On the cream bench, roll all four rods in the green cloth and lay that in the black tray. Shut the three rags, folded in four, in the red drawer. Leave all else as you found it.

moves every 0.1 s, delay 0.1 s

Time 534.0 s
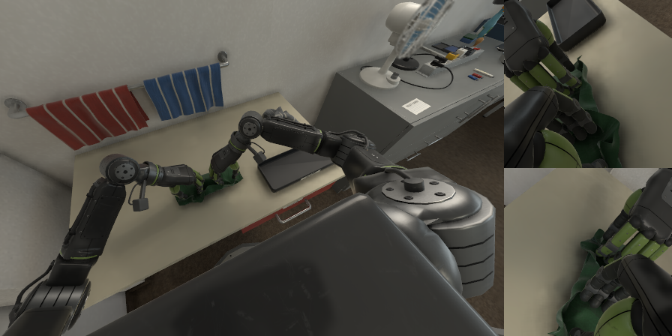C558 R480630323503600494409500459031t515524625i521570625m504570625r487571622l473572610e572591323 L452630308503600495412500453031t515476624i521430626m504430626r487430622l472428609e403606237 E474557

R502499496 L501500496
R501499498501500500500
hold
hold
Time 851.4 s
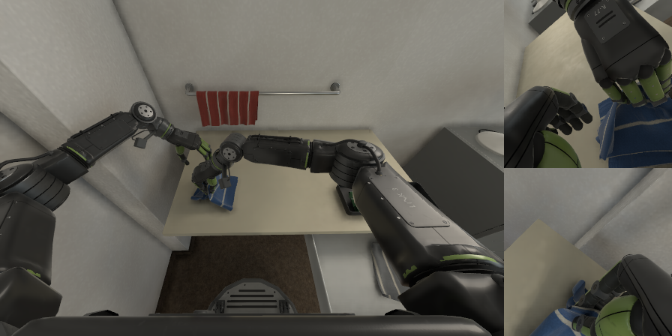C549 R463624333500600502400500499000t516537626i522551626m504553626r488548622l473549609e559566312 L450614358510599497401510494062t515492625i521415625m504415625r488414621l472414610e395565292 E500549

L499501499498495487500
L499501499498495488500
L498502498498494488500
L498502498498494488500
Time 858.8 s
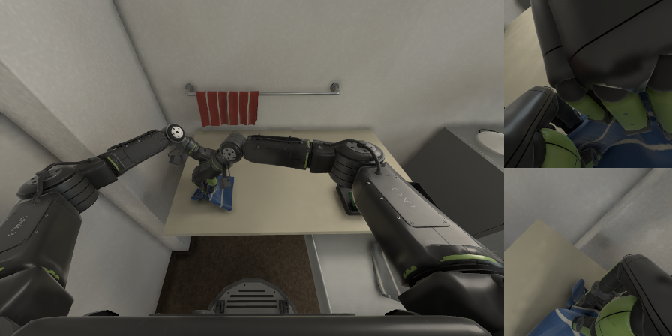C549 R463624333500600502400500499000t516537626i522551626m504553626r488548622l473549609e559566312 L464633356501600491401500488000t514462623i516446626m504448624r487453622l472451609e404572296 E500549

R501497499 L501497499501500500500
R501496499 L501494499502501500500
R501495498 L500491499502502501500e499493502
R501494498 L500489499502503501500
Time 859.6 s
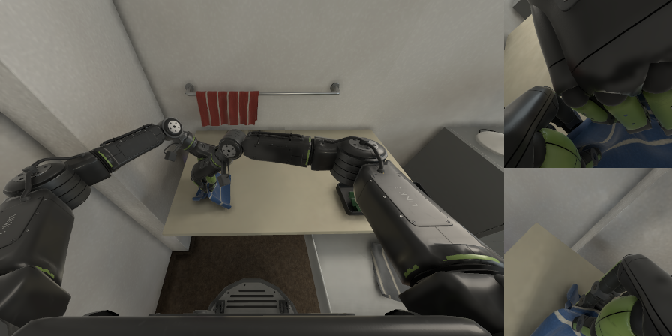C549 R463621333500600502400500499000t516537626i522551626m504553626r488548622l473549609e559564312 L463627357500600496400500494000t514462623i516446626m505448625r488453622l472451609e402568296 E500549

R502493499 L500486499501502500500
R502492499 L500486499501502500500
R501492499 L500486499501501500500
R501493499 L500486499501501500500
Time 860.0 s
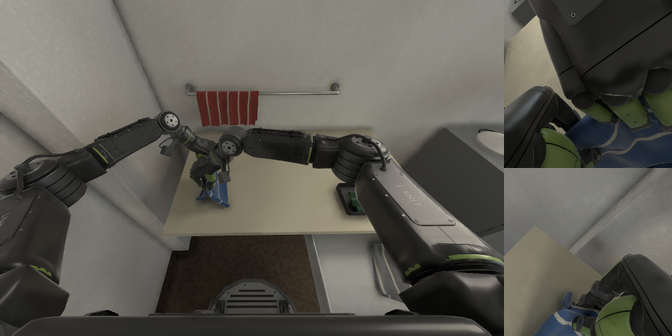C549 R464618333500600502400500499000t516537626i522551626m504553626r488548622l473549609e560563313 L463621357500600498400500497000t514462623i516446626m505448625r488453622l472451609e401566296 E500549

R501493499 L500488499
R501494499 L501490499500501500500
R501495499 L501492499
L501494499
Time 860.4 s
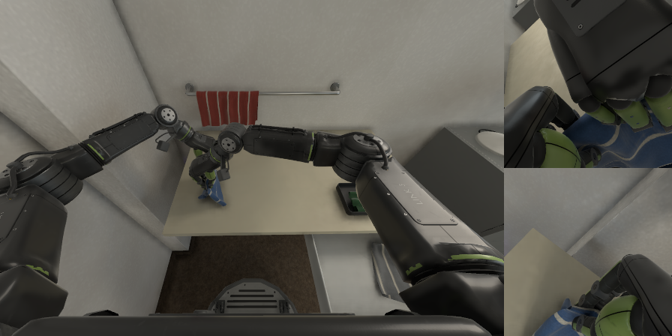C549 R464616333500600502400500499000t516537626i522551626m504553626r488548622l473549609e560562313 L463617357500600498400500498000t514462623i516446626m505448625r488453622l472451609e400564296 E500549

hold
hold
hold
hold
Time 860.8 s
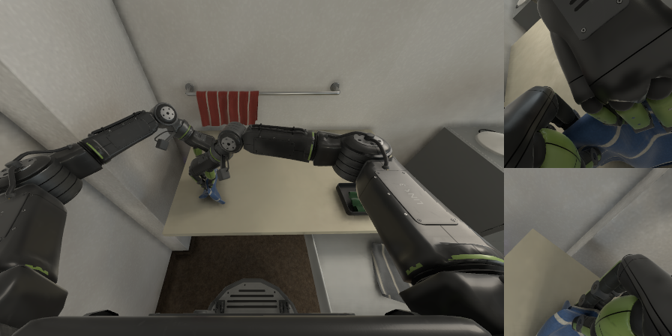C549 R464615333500600502400500499000t516537626i522551626m504553626r488548622l473549609e560561313 L463616357500600498400500498000t514462623i516446626m505448625r488453622l472451609e400563296 E500549

hold
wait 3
R502497498 L501497499
R502494498 L501494499
R502492498 L501491498
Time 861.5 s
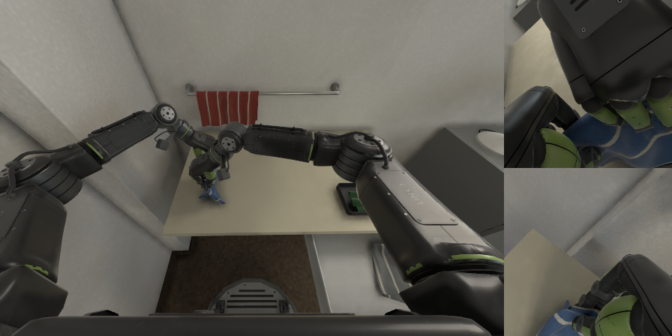C549 R464615333500600502400500499000t516537626i522551626m504553626r488548622l473549609e560561313 L463616357500600498400500498000t514462623i517446626m505448625r488453622l472451609e400563296 E500549

R501490498499500500500 L501490498
R502488497 L502488498
R502487497 L502486499e500492501
R502487497 L502486499e500492501
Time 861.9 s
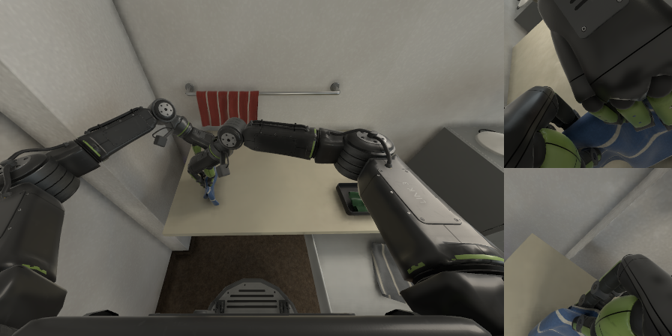C549 R464611332500600501400500499000t516537626i522551626m504553626r488548622l473549609e561560313 L463612357500600498400500498000t514462623i517446626m505448625r488453622l472451609e400562296 E500549

R502487497 L502486498e500493501
R502487497 L501487498500501500500
R502487497e500490501 L501486498
R502489496 L502487498
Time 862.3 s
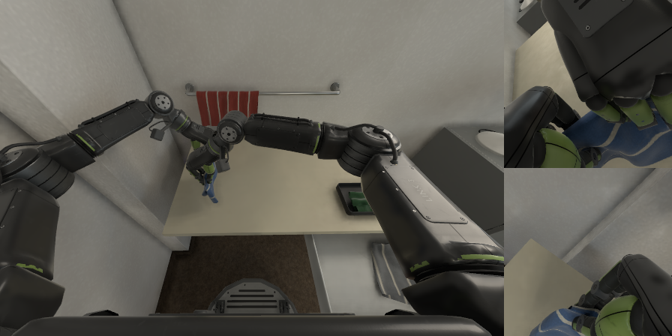C549 R464606331500600501400500499000t516537626i522551626m504553626r488548622l473549609e561557313 L463607356500600498400500499000t514462623i517446626m505448625r488453622l472451609e400559297 E500549

R502490497 L502489498
R501491498 L501491499
R501494498 L501494499
L501496499
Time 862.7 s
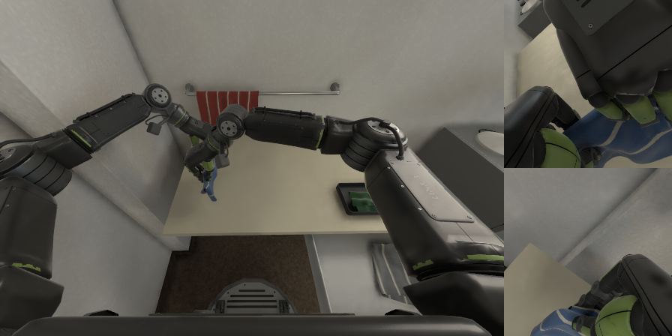C549 R465602331500600501400500499000t516537626i522551626m504553626r488548622l473549609e562553314 L463602356500600498400500499000t514462623i517446626m505448625r488453622l472451609e399557297 E500549

hold
hold
hold
hold
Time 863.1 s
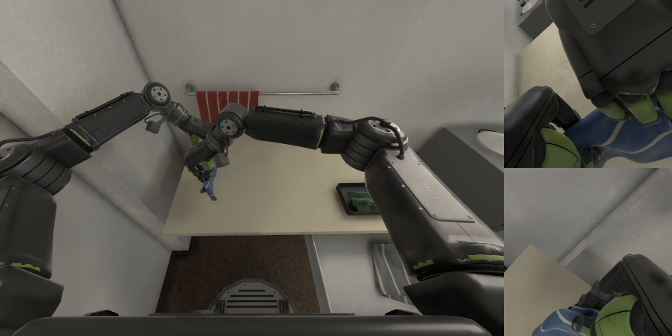C549 R465602331500600501400500499000t516537626i522551626m504553626r488548622l473549609e562553314 L463602356500600498400500499000t514462623i517446626m505448625r488453622l472451609e399557297 E500549

hold
hold
hold
hold
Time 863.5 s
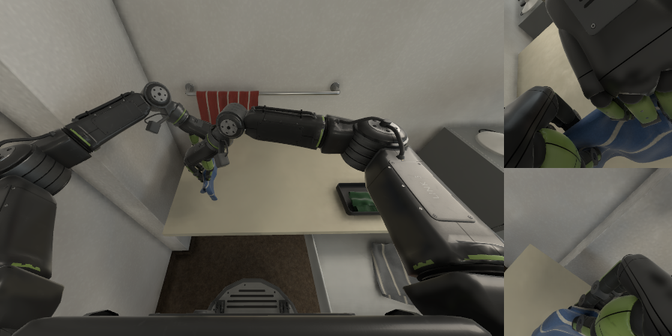C549 R465602331500600501400500499000t516537626i522551626m504553626r488548622l473549609e562553314 L463602356500600498400500499000t514462623i517446626m505448625r488453622l472451609e399557297 E500549

hold
hold
hold
B496499500
B485497500
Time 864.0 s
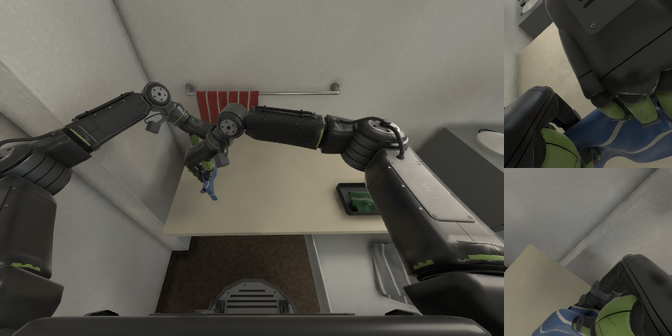C549 R465602331500600501400500499000t516537626i522551626m504553626r488548622l473549609e562553314 L463602356500600498400500499000t514462623i517446626m505448625r488453622l472451609e399557297 E500549

L502498497 B470493501
R502496494 B457490502
B448489502
L502497496501500500500 B444488501
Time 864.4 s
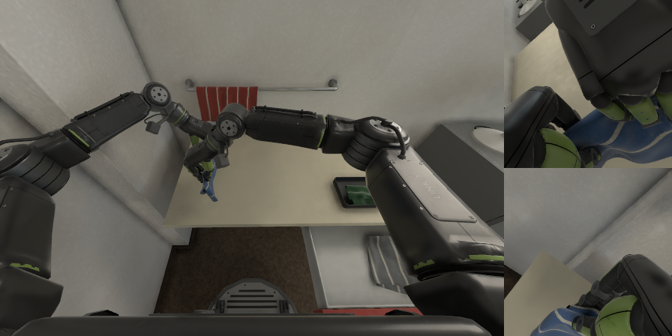C550 R465602329500600501400500499000t516537626i522551626m504553626r488548622l473549609e563553311 L464602355500600498400500499000t514462623i517446626m505448625r488453622l472451609e399556294 E500549

B446488501
L500501503 B452489502
B462492501
B474494501
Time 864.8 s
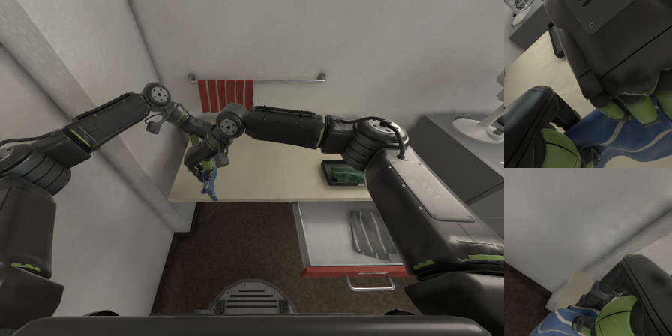C549 R465601331500600502400500499000t516537626i522551626m504553626r488548622l473549609e562553315 L463601357500600499400500499000t514462623i517446626m505448625r488453622l472451609e399557299 E500549

B489497500
B498495500
B498488500
B493477500
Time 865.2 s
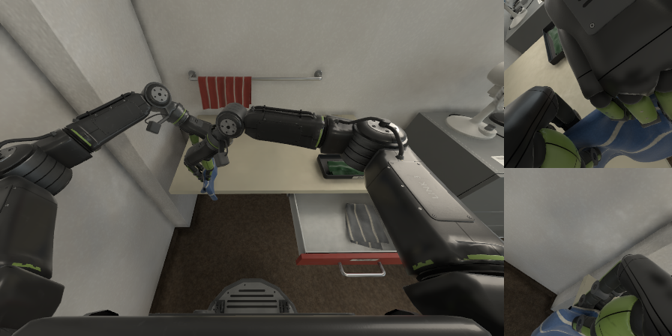C549 R465601331500600502400500499000t516537626i522551626m504553626r488548622l473549609e562553315 L463601357500600499400500499000t514462623i517446626m505448625r488453622l472451609e400557298 E500549

B489467500
B486458499
B484450499
B482445499
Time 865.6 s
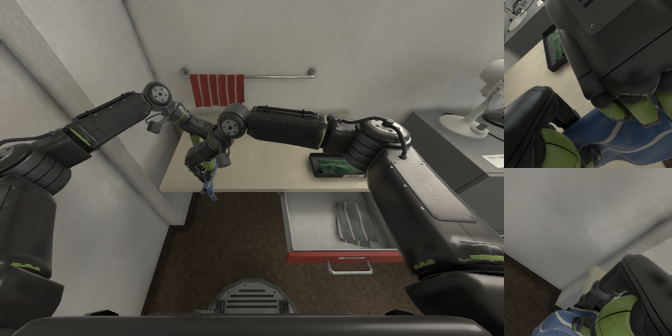C549 R466601330500600501400500499000t516537626i522551626m504553626r488548622l473549609e564553313 L465601356500600499400500499000t514462623i517446626m505448625r488453622l472451609e400556297 E500549

B481441500
B480438500
B480436500
B480437499
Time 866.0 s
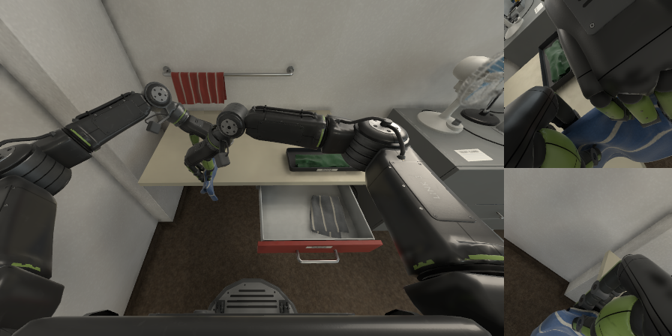C549 R465602330500600501400500499000t516537626i522551626m504553626r488548622l473549609e563553313 L464602356500600498400500499000t514462623i517446626m505448625r488453622l472451609e400557297 E500549

B480439499
B481442499
B483447500
B486453500
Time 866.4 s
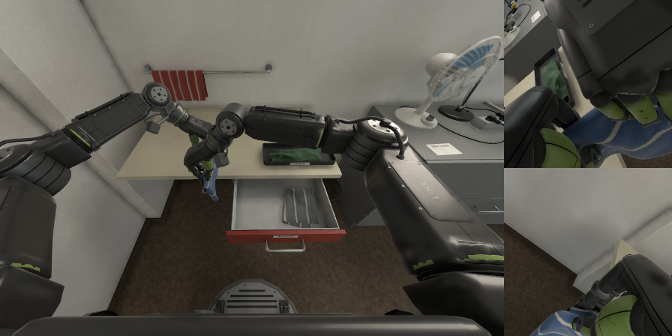C549 R464601331500600501400500499000t516537626i522551626m504553626r488548622l473549609e561553314 L463602356500600499400500499000t514462623i517446626m505448625r488453622l472451609e399557297 E500549

B488461500
B490469499
B493479499
R498499499500500499500 B497489500
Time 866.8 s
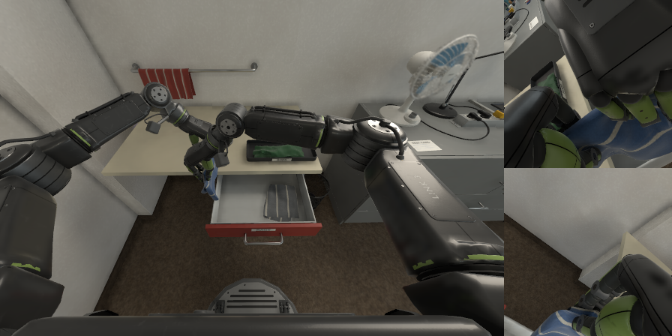C549 R464601331499600501400499499000t516537626i522551626m504553626r488548622l473549609e561553314 L463602357500600499400500499000t514462623i517446626m505448625r488453622l472451609e398557297 E500549

hold
hold
hold
hold
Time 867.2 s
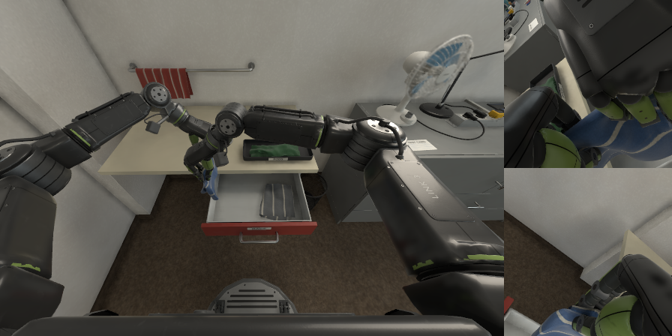C549 R465602331500600501400500499000t516537626i522551626m504553626r488548622l473549609e561553314 L463602357500600499400500499000t514462623i517446626m505448625r488453622l472451609e399557297 E500549

hold
hold
R501499499
hold
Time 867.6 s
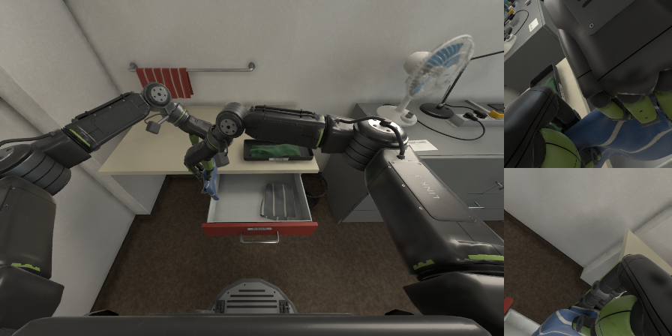C549 R465601331500600501400500499000t516537626i522551626m504553626r488548622l473549609e562553314 L463602356500600499400500499000t514462623i517446626m505448625r488453622l472451609e399557297 E500549

hold
hold
hold
hold
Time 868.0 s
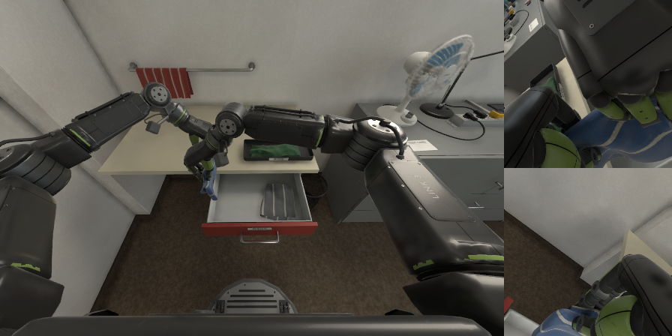C549 R465602331500600501400500499000t516537626i522551626m504553626r488548622l473549609e562553314 L463602356500600499400500499000t514462623i517446626m505448625r488453622l472451609e399557297 E500549

hold
hold
hold
hold
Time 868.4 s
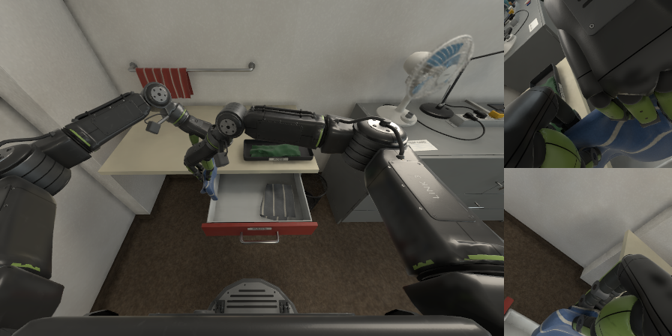C549 R465601331500600501400500499000t516537626i522551626m504553626r488548622l473549609e562553314 L463602356500600499400500499000t514462623i517446626m505448625r488453622l472451609e399557297 E500549

hold
R503500498 L503500498
R506501497500500501500 L506501497500500501500
R509502496500500502500 L509502496500500502500
R511503495500500503500 L512503495500500503500
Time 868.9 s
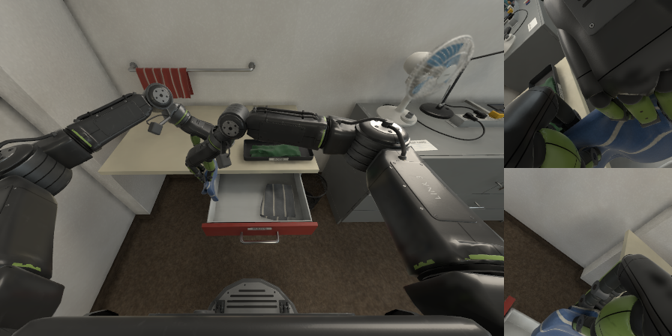C549 R466602330499600501400499499000t516537626i522551626m504553626r488548622l473549609e563553313 L465602356499600499400499499000t514462623i517446626m505448625r488453622l472451609e400557297 E500549

R513505494500500503500 L514504494500500503500
R515506494500500503500 L516505494500500503500
R515506493500500503500 L515505494500500503500
R515506493500500503500 L515505493500500503500
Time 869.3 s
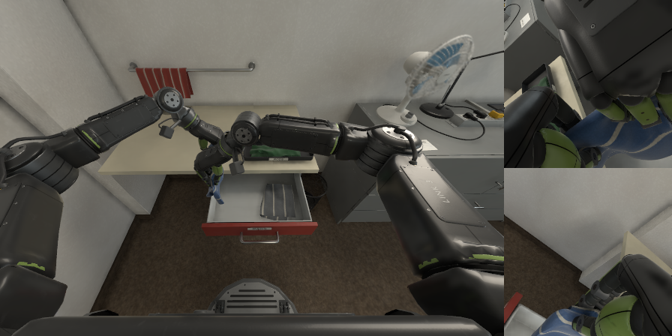C549 R471605328495600501400495499000t516537626i522551626m504553626r488548622l473549609e570556312 L470605354495600498400495499000t514462623i517446626m505448625r488453622l472451609e402557299 E500549

R514505494501501503500 L514505494500500503500
R512504495500501503500 L512504495500500503500
R509503496500500502500 L510503496
R506502497 L507501497500500501500
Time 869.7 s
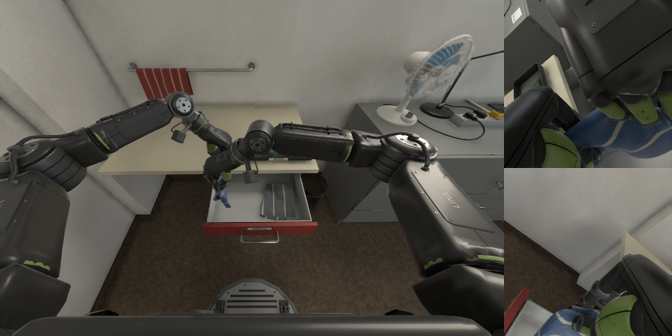C549 R476607326490600501400490500000t516537626i522551626m504553626r488548622l473549609e578560310 L475607352490600498400490499000t514462623i517446626m505448625r488453622l472451609e404557300 E500549

R503501497500500501500 L503500498
hold
hold
hold
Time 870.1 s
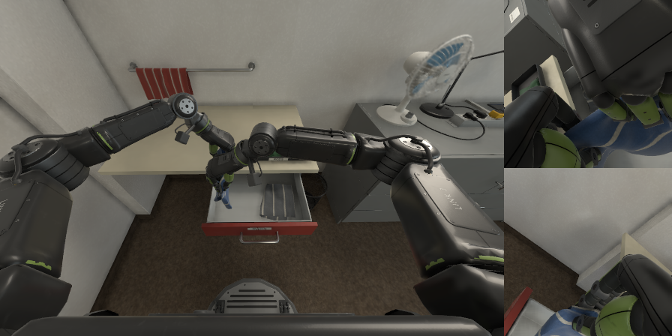C549 R477608325489599502401489500000t516537626i522551626m504553626r488548622l473549609e580561310 L476608351490599498401490499000t514462623i517446626m505448625r488453622l472451609e405557301 E500549

L501499499
hold
hold
L500500499
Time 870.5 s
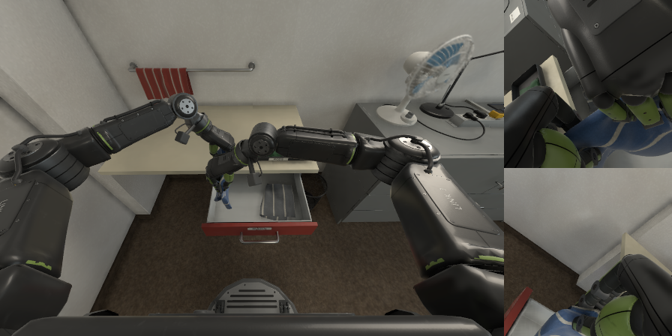C549 R477608325489599501401489500000t516537626i522551626m504553626r488548622l473549609e580561310 L477608351490599498401490499000t514462623i517446626m505448625r488453622l472451609e405558301 E500549

R501504499e499502501 L500504499e501503501
R501511499e499510501 L500511499e501510501
R501519499e499520500 L501518498e501519501
R501523499e499524500 L501523499e501523501
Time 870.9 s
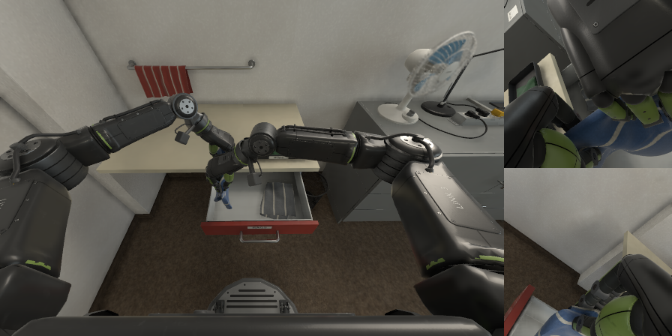C549 R477608325489599501401489500000t516537626i522551626m504553626r488548622l473549609e580559310 L476608351490599498401490499000t514462623i517446626m505448625r488453622l472451609e405556301 E500549

R501526499e499526500 L501526499e502525501
R501524500e499525500 L501524499e501525501
R500521500e499523500 L501521499e501523501
R500520499e499522500 L500520499e501522501
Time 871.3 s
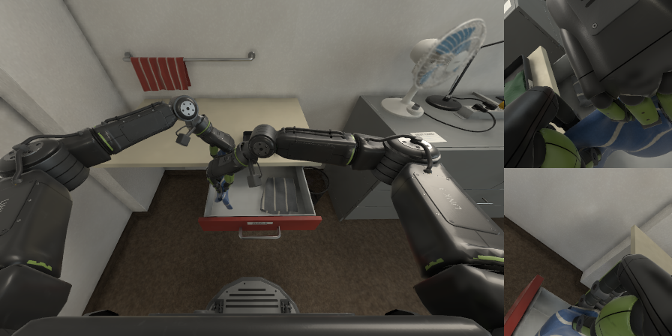C549 R478609326489599501401489500000t516537626i522551626m504553626r488548622l473549609e580559310 L477609351490599498401490499000t514462623i517446626m505448625r488453622l472451609e405556301 E500549

R500519498e500521500 L500519499e501521501
R501520498e500522500 L500520499e501522501
R501519499e500522500 L501519499e501522501
R501515500e500519500 L501515499e501519501
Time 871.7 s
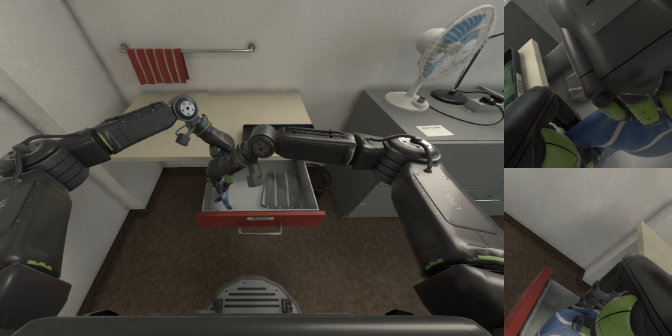C549 R477609326489599501401489500000t516537626i522551626m504553626r488548622l473549609e580559310 L476609351490599498401490499000t514462623i517446626m505448625r488453622l472451609e405556301 E500549

R500508500e500511500 L501507499e501511501
R500502499
hold
R501499499
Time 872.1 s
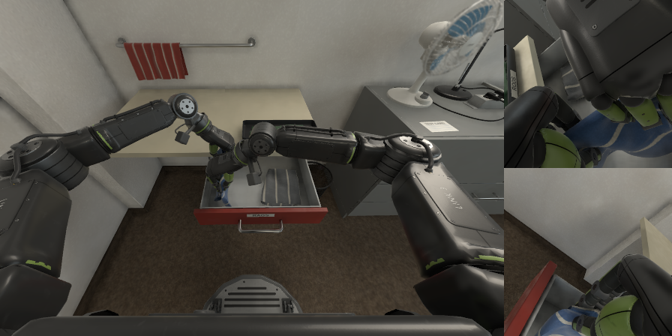C549 R477608326489599501401489500000t516537626i522551626m504553626r488548622l473549609e580560310 L477608351490599498401490499000t514462623i517446626m505448625r488453622l472451609e405557301 E500549

hold
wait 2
R499500499 L499499499
R497501499 L496500499
R494502499 L494502499
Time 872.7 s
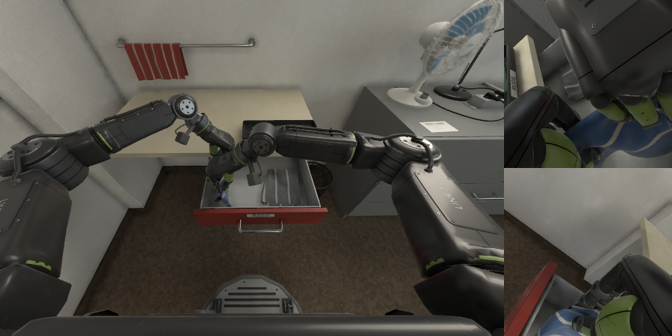C549 R477608326489599501401489500000t516537626i522551626m504553626r488548622l473549609e579560310 L476608351490599498401490499000t514462623i517446626m505448625r488453622l472451609e405557301 E500549

R491503498 L492503500
R490505498 L491504500500501500500
R491507499 L490506499
R493509499501500500500 L492508499500500501500
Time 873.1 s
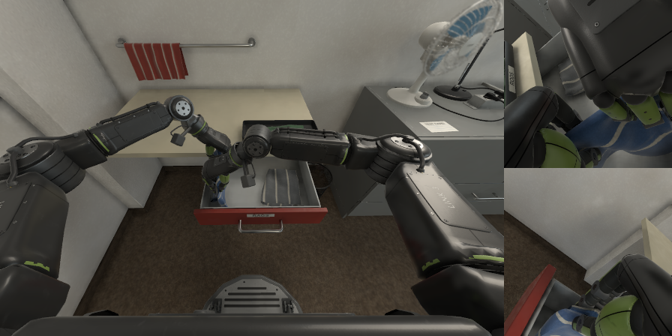C549 R474610326489599501401489500000t516537626i522551626m504553626r488548622l473549609e576561311 L473610352490599498401490500000t514462623i517446626m505448625r488453622l472451609e404558300 E500549

R496510499 L496510500
R502509499500500503500 L502510500500500503500
R508508499500500505500 L508509499501500505500
R513506500500500504500 L512505499501500505500
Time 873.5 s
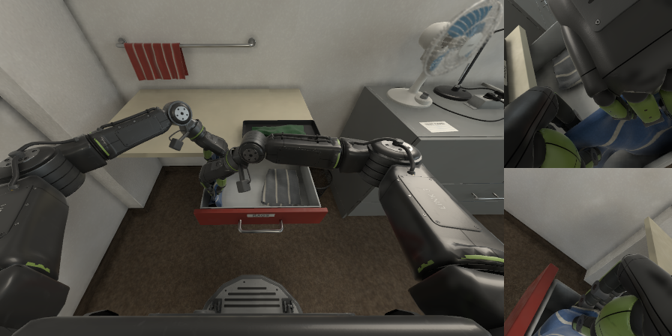C549 R472614326488599502401488500000t516537626i522551626m504553626r488548622l473549609e575564311 L471614352488599498401488500000t514462623i517446626m505448625r488453622l472451609e404560300 E500549

R514502499500500503500 L514502499500500503500
R514501499500500503500 L514500499500500503500
R514501499500500503500 L514500499500500503500
R514501499500500503500 L514501499500500503500
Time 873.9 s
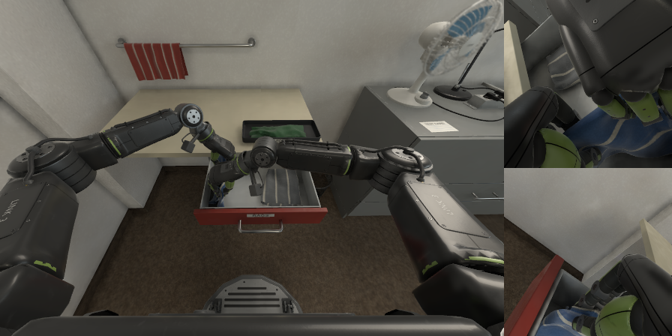C549 R477616326483598502401483500000t516537626i522552626m504553626r488548622l473549609e581568308 L476616352482598498402482500000t514462623i517446626m505448625r488453622l472451609e408560302 E500549

R515501499500500503500 L514502499500500503500
R514501500500500503500 L514501499500500503500
R513502499500500503500 L514501499500500503500
R514502499500500503500 L514502499501500503500e515496508
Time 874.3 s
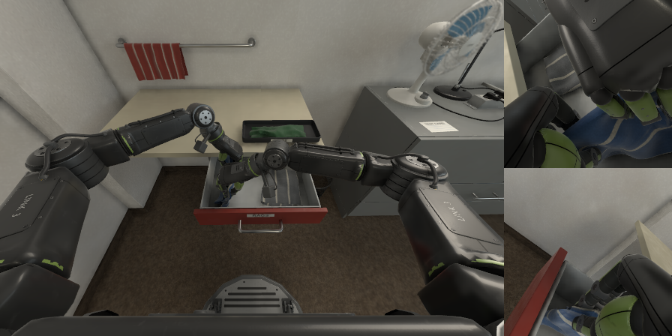C549 R483617326478598502402478500000t516537626i522552626m504553626r488548622l473549609e588570305 L481617352478597498403478500000t514462623i517446626m505448625r488453622l472451609e413559305 E500549

R514502500500500503500 L514502499501500503500
R513503499500500503500e513504492 L513502499500500503500
R513504499500500503500e512504492 L513504499500500503500
R513505500500500503500e512506491 L513505499500500503500
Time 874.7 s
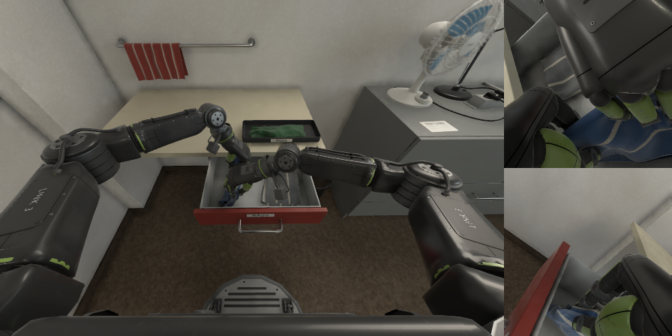C549 R488618326474596502404474500000t516537626i522552626m504553626r488548622l473549609e594572301 L487618352473596498404473500000t514462623i517446626m505448625r488453622l472451609e419558308 E500549

R512505499500500503500 L512504500500500503500
R512505499500500503500 L512505499500500503500
R512506500500500503500 L512505499500500502500
R511506499m501489494 L512506499500500502500
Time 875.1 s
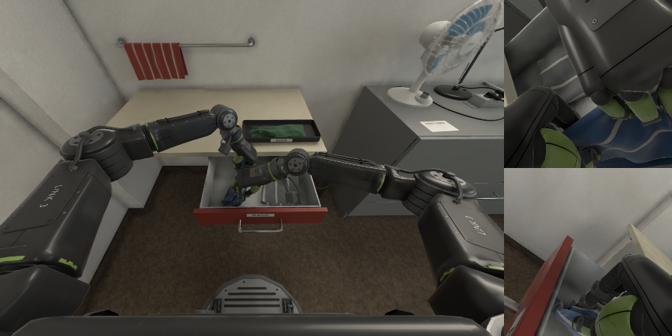C549 R494621326469595502405469500000t516537626i522552626m504553626r488548622l473549609e599575297 L492621352468595498405468500000t514462623i517446626m505448625r488453622l472451609e425558310 E500549

R511507499500500502500 L510507499501500502500
R510507499501500503500m500489494 L510508499501500502500
R510509499500500502500 L510508499500500502500
R509509499500500502500 L509508500500500503500
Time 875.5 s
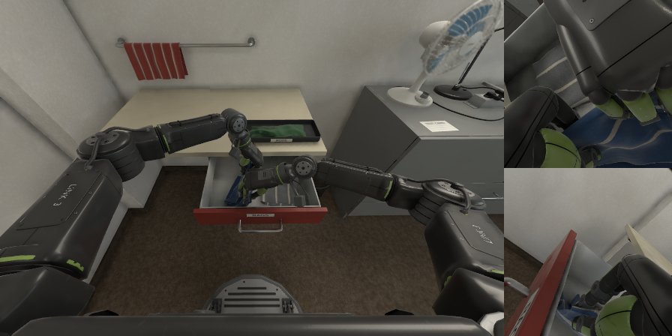C549 R498624326465594502406465500000t516537626i522552626m505553626r488548622l473549609e603578292 L497624352466594499406466500000t514462623i517446626m505448625r488453622l472451609e431560311 E500549

R509509500500500502500 L509509499
R508509500500500502500 L508509499500500502500
R507510499t504537483 L507510499500500502500
R507510499500500501500 L507510499
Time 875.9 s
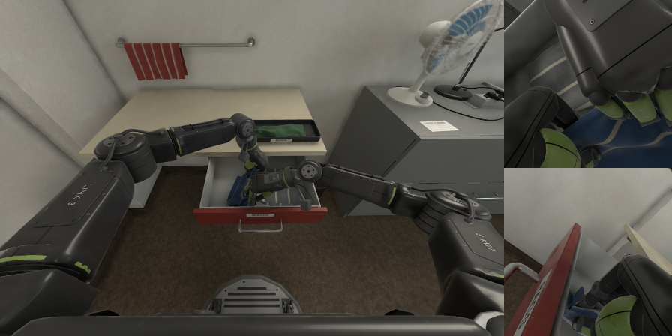C549 R502628326462593502407462500000t516537626i522552626m503552626r488547622l473549609e605582288 L501628352462593498407462500000t514462623i517446626m505448625r488453622l472451609e437561312 E500549

R507510499500500502500 L506510500500500501500
R505509500 L505509499500500502500
R504508500500500501500 L504508499e509502500
R503506499 L503506499e506500500
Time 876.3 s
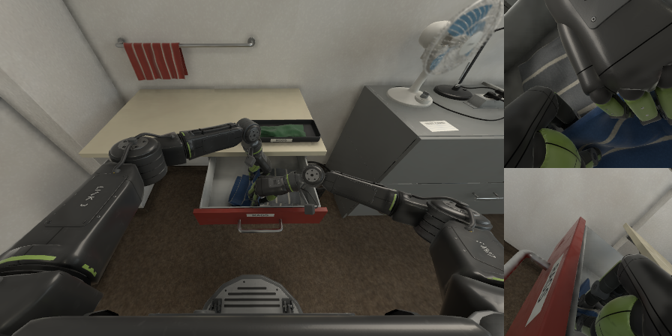C549 R505633326460592502408460500000t516537626i522552626m503552626r488547622l473549609e606585285 L504633352460591498409460500000t514462623i517446626m505448625r488453622l472451609e441564312 E500549

R502504499 L501504500
hold
L500500499
hold
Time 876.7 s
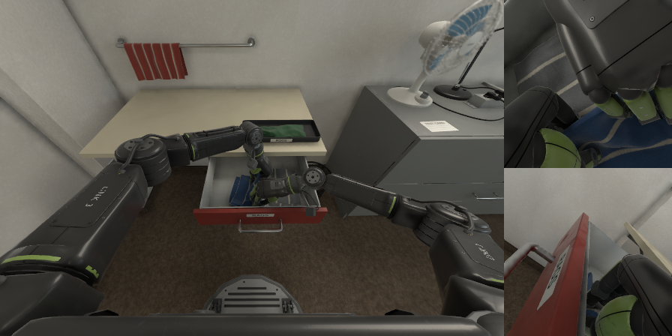C549 R506635326460591502409460500000t516537626i522552626m503552626r488547622l473549609e606587284 L505636352459591498409459500000t514462623i517446626m505448625r488453622l472451609e443564312 E500549

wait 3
R498499499 L498498499
L497499499
R498499499
hold
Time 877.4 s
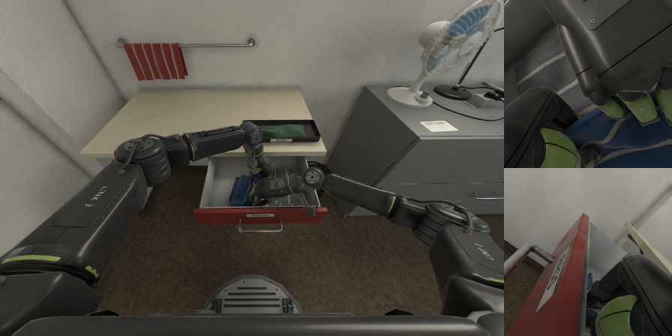C549 R506635326460591502408460500000t516537626i522552626m503552626r488547622l473549609e606587284 L505635352459591498409459500000t514462623i517446626m505448625r488453622l472451609e443564312 E500549

hold
hold
R500499499t503532485i497483492m502492495r499502500l499502500 L500498499t504475489i503517493m500506497r500498500l500498500
R501498499t501515493i498496497m501502498r499510501l498509501 Lt502490496i503505497m499496499r499490501l499493501
R501498499500500499500t500494498i499512500m501513499r499522502l499520501 L501497499500500499500t501508500i503490500m499490500r499480500l499482501
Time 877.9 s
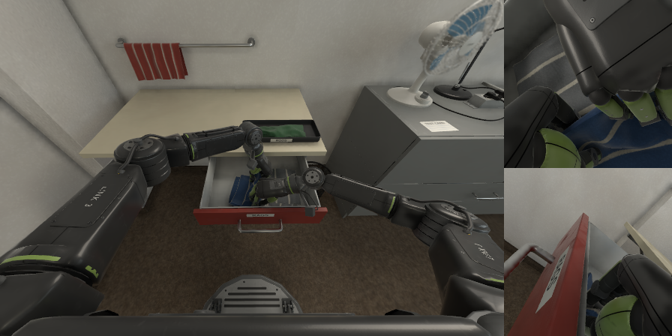C549 R506635326460592502408460500000t516538625i523552626m504553626r487548622l472549609e606587284 L505635352459591498409459500000t515462623i518446626m505448625r488452622l472450609e443564312 E500549

R501497499500500498500t499486499i499513499m500512499r500516500l500521500 L502496499500500498500t500514501i503482500m500485500r500484500l500480500
R502496499501500497500t499482500i499518499m500515500r501509499 L503496499500500497500t500518502i502483500m500484501r501490499l501486499
R503496499501500497500t499488500i499511499m500508500r501506498l501506499e503491504 L503496499t500511502i501491500m500490501r501493500
R503496500500500497500t500496500i499505500l501502499 L503496499500500498500t500504501m500496501l501496499
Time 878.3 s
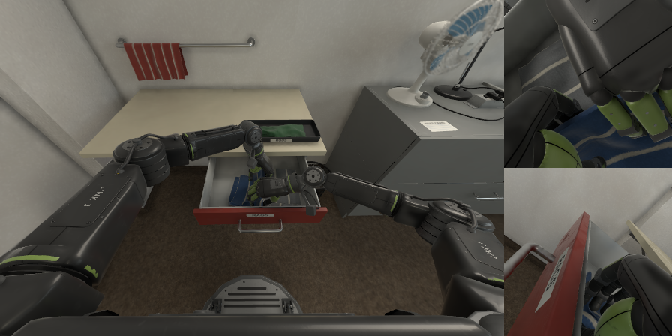C549 R507634326463593502407463500028t515525624i521568625m504568625r487566622l472571610e607585285 L506634352462593498407462500030t515475624i521429625m504431625r487434622l472430610e442564312 E500549

R503496500 L503496499501500497500i500501500r500496500
R502497499500500498500 L502497499501499497500t500499500i500501500m500501500
R502497499500500498500l500501500 L502497499500499498500
R501497499500500498500 L502497499500500498500
